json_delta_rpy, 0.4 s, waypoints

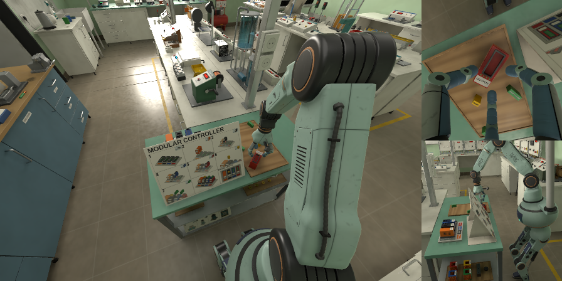R 374 -197 100, -11 3 -99, 78 62 -7, 53, tips 0 -34 146, 29 18 147, -30 18 146. Base. Camera 44 183 728, 60 -22 -77, -35 -94 0

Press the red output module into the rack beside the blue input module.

{"arm": {"position": {"x": -1.1, "y": 0.6, "z": -3.0}, "rotation": {"roll": 0.3, "pitch": -0.1, "yaw": 0.0}, "grip": 0.44, "thumb": {"thumb_x": 0.0, "thumb_y": -9.0, "thumb_z": 0.0}, "index": {"index_x": 8.0, "index_y": 4.0, "index_z": 0.0}, "middle": {"middle_x": -8.0, "middle_y": 4.0, "middle_z": 0.0}}}
